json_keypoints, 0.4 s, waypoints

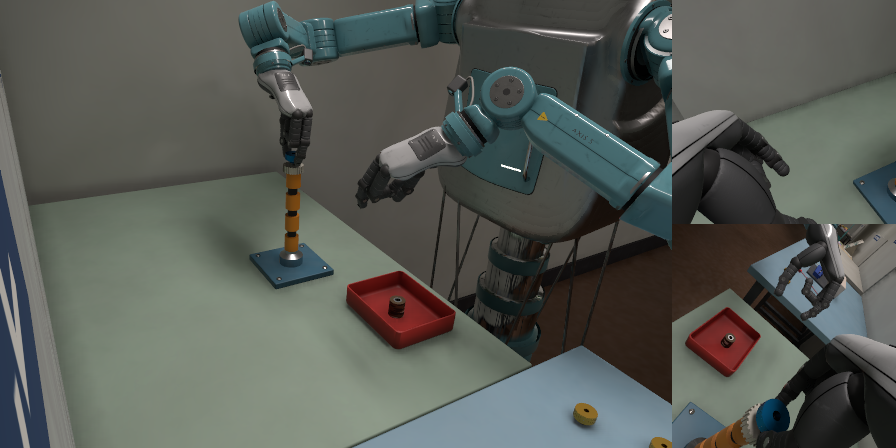R 493 -123 225, 0 -1 -100, 5 100 -1, 14, tips 14 26 124, 15 66 125, 7 44 65. L 451 82 217, 0 -50 -87, -100 -1 0, 30, tips 15 -15 125, 15 -78 125, 6 -43 74. Base. Camera 892 663 514, -48 -76 -43, -86 51 6
{"right": {"points": [493.1, -122.2, 345.0, 492.4, -139.9, 225.1, 494.2, -105.9, 224.9], "thumb": [13.7, 25.8, 124.0], "index": [15.4, 65.6, 125.4], "middle": [6.7, 44.1, 64.7]}, "left": {"points": [450.1, 141.7, 321.2, 425.6, 81.5, 217.2, 475.8, 82.0, 217.2], "thumb": [14.7, -15.3, 124.6], "index": [14.9, -77.5, 125.5], "middle": [6.2, -43.5, 74.1]}, "base": [0.0, 0.0, 0.000]}

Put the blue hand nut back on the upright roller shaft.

{"right": {"points": [493.0, -122.1, 344.5, 484.9, -129.1, 224.6, 500.2, -115.3, 224.5], "thumb": [16.7, 38.4, 121.0], "index": [17.4, 54.9, 122.3], "middle": [6.7, 45.3, 62.5]}, "left": {"points": [450.2, 141.7, 321.1, 425.6, 81.5, 217.1, 476.1, 82.1, 217.1], "thumb": [14.8, -15.2, 124.6], "index": [14.9, -77.6, 125.5], "middle": [6.2, -43.5, 74.2]}, "base": [0.2, -0.1, 0.000]}
